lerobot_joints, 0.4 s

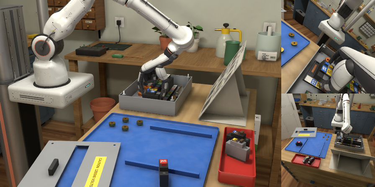R joints -13 38 88 -26 108 155, 518 118 62, 1 2 -100, -100 1 -1, 45, tips 21 21 177, 21 111 178, 9 64 89, -14 61 79, -31 59 72. Torso joints 577. Base. Camera 950 -1203 599, -32 87 -36, 94 34 -2
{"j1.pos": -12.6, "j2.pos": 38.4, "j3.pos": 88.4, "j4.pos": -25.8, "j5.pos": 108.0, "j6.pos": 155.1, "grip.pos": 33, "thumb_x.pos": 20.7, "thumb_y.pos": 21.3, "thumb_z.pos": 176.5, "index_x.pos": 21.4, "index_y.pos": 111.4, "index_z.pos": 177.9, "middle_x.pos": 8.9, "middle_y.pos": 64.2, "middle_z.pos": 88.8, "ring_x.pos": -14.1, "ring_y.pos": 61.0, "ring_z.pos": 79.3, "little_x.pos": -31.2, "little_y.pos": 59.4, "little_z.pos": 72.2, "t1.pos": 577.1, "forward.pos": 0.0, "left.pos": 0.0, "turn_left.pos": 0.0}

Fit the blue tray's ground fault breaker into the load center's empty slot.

{"j1.pos": -12.6, "j2.pos": 38.6, "j3.pos": 88.2, "j4.pos": -25.8, "j5.pos": 108.0, "j6.pos": 155.0, "grip.pos": 36, "thumb_x.pos": 20.5, "thumb_y.pos": 18.6, "thumb_z.pos": 176.6, "index_x.pos": 21.2, "index_y.pos": 114.4, "index_z.pos": 178.1, "middle_x.pos": 8.9, "middle_y.pos": 63.7, "middle_z.pos": 89.1, "ring_x.pos": -14.5, "ring_y.pos": 60.9, "ring_z.pos": 79.2, "little_x.pos": -30.7, "little_y.pos": 59.4, "little_z.pos": 72.3, "t1.pos": 577.9, "forward.pos": 0.0, "left.pos": 0.1, "turn_left.pos": 0.0}
